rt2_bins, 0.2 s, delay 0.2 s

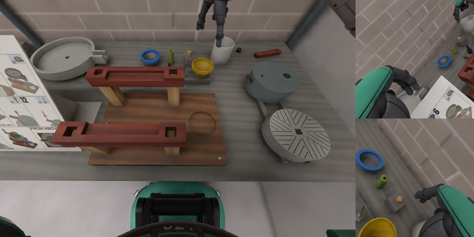R 658 -105 170, 0 -1 -100, 91 40 0, 96, tips 15 -12 123, 24 106 124, 6 107 126, -10 40 66, -22 39 59. L 433 380 298, 23 -10 -97, -88 41 -26, 50, tips 15 -14 124, 24 -79 126, 6 -79 126, -10 -40 66, -21 -39 59. Base. Head 0 42. Camera 221 0 383, 48 0 -88, 0 -100 0

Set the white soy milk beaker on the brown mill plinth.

0 153 104 117 128 128 134 0 128 128 128 128 128 128 128 128 128 128 128 128 128 128 128 128 128 128 128 128 128 122 128 128 128 128 128 128 128 128 128 128 128 128 128 128 128 128 128 128 128 128
